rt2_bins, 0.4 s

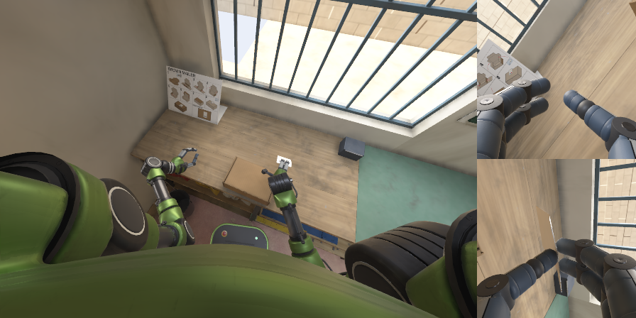R 476 -174 197, 87 -27 -41, 40 -11 91, 0, tips 0 -7 144, 12 8 146, -12 9 146. L 508 307 154, 85 -47 -26, -47 -42 -77, 14, tips 0 16 146, 12 -15 147, -12 -15 147. Base. Camera 96 9 925, 46 6 -88, 12 -99 0

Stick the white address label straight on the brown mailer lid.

0 94 198 124 124 117 129 255 128 128 128 128 128 128 128 128 128 127 82 125 162 120 60 227 128 128 128 128 128 128 128 128 128 128 128 128
